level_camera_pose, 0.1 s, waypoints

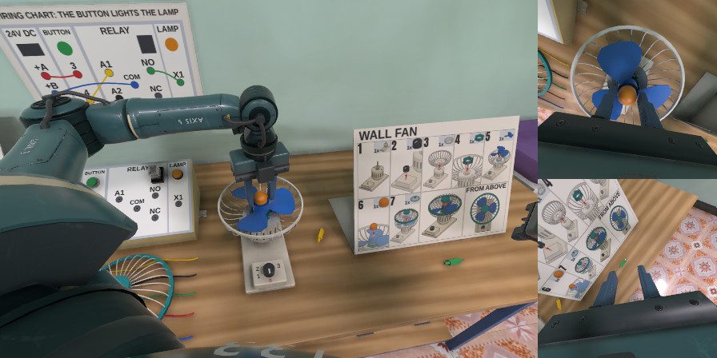R 418 323 223, 36 79 50, 82 0 -58, 36. L -19 394 391, 0 100 -1, 94 0 33, 38. Base. Head 34 41. Camera 541, 0 66 75, 100 0 0
R604581306536579550582500442036 L495598348500600499594500533038 B500500500 E500500

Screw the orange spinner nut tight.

L495599348500600499592500539038 E498499
